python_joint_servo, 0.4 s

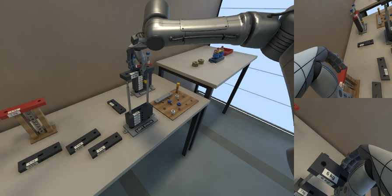R joints 105 58 -81 111 81 -64 49, 669 -74 338, 5 -7 -100, 86 51 0, 42, tips 14 22 134, 25 80 135, 6 81 135, -11 47 60. L joints 97 106 -73 120 109 -65 13, 536 418 371, 0 0 -100, -91 41 0, 62, tips 12 -12 134, 26 -90 136, 7 -90 135, -11 -44 71. Torso joints 617. Base. Head -11 36. Camera 142 -15 571, 79 -15 -59, -19 -98 0
right.servo_j([1.830, 1.011, -1.415, 1.929, 1.416, -1.111, 0.864])
right.gripper.move(0.042)
right.move_thumb(0.014, 0.022, 0.134)
right.move_index(0.025, 0.080, 0.135)
right.move_middle(0.006, 0.081, 0.135)
right.move_ring(-0.011, 0.047, 0.060)
left.servo_j([1.698, 1.854, -1.281, 2.087, 1.899, -1.127, 0.233])
left.gripper.move(0.062)
left.move_thumb(0.012, -0.012, 0.134)
left.move_index(0.026, -0.090, 0.136)
left.move_middle(0.007, -0.090, 0.135)
left.move_ring(-0.011, -0.044, 0.071)
torso.move(0.617)
base.move(0.000, 0.000, 0.000)
head.move(-0.191, 0.625)

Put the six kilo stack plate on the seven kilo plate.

right.servo_j([1.804, 1.023, -1.426, 1.975, 1.330, -1.092, 0.939])
right.gripper.move(0.027)
right.move_thumb(0.016, 0.062, 0.120)
right.move_index(0.023, 0.059, 0.130)
right.move_middle(0.006, 0.059, 0.128)
left.servo_j([1.698, 1.855, -1.281, 2.089, 1.899, -1.127, 0.233])
left.move_ring(-0.011, -0.043, 0.070)
